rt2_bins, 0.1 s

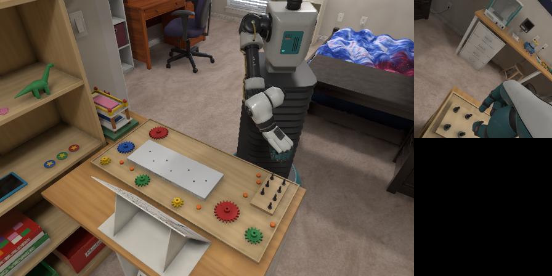R 586 -129 161, 0 0 -100, 60 80 0, 10, tips 15 29 125, 16 64 126, 6 43 74, -10 40 66, -21 39 60. Base. Camera 1316 -411 886, -76 2 -65, 2 100 1

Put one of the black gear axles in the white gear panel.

0 129 137 117 128 128 130 229 128 128 128 128 128 128 128 128 128 128 128 128 128 128 128 128 128 128
